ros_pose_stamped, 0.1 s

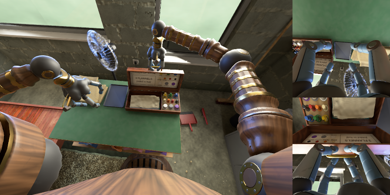R 773 -22 1094, 0 -1 -100, 71 70 0, 34, tips 0 -26 179, 27 0 179, 0 27 179, -27 0 179. L 430 342 1150, 17 -14 -98, -68 70 -21, 90, tips 0 55 179, 55 0 179, 0 -54 179, -55 0 179. Camera 104 5 1709, 53 4 -85, 7 -100 0
right_pose: {position: {x: 0.7725, y: -0.0218, z: 1.0941}, orientation: {x: 0.385, y: 0.923, z: -0.002, w: 0.003}}
right_gripper: {position: 0.0339}
right_thumb: {thumb_x: 0.0000, thumb_y: -0.0264, thumb_z: 0.1788}
right_index: {index_x: 0.0266, index_y: 0.0000, index_z: 0.1790}
right_middle: {middle_x: -0.0003, middle_y: 0.0271, middle_z: 0.1792}
right_ring: {ring_x: -0.0270, ring_y: 0.0002, ring_z: 0.1792}
left_pose: {position: {x: 0.4300, y: 0.3417, z: 1.1500}, orientation: {x: -0.374, y: 0.921, z: -0.095, w: 0.052}}
left_gripper: {position: 0.0897}
left_thumb: {thumb_x: 0.0000, thumb_y: 0.0549, thumb_z: 0.1791}
left_index: {index_x: 0.0545, index_y: -0.0003, index_z: 0.1792}
left_middle: {middle_x: 0.0001, middle_y: -0.0544, middle_z: 0.1790}
left_ring: {ring_x: -0.0546, ring_y: 0.0001, ring_z: 0.1790}

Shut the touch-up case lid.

right_pose: {position: {x: 0.7757, y: -0.0221, z: 1.0914}, orientation: {x: 0.385, y: 0.923, z: -0.002, w: 0.003}}
right_gripper: {position: 0.0304}
right_thumb: {thumb_x: 0.0000, thumb_y: -0.0239, thumb_z: 0.1778}
right_index: {index_x: 0.0226, index_y: 0.0000, index_z: 0.1770}
right_middle: {middle_x: -0.0003, middle_y: 0.0226, middle_z: 0.1771}
right_ring: {ring_x: -0.0220, ring_y: 0.0002, ring_z: 0.1772}
left_pose: {position: {x: 0.4299, y: 0.3416, z: 1.1500}, orientation: {x: -0.374, y: 0.921, z: -0.095, w: 0.052}}
left_thumb: {thumb_x: 0.0000, thumb_y: 0.0550, thumb_z: 0.1790}
left_index: {index_x: 0.0543, index_y: -0.0003, index_z: 0.1791}
left_middle: {middle_x: 0.0001, middle_y: -0.0546, middle_z: 0.1789}
left_ring: {ring_x: -0.0551, ring_y: 0.0001, ring_z: 0.1790}
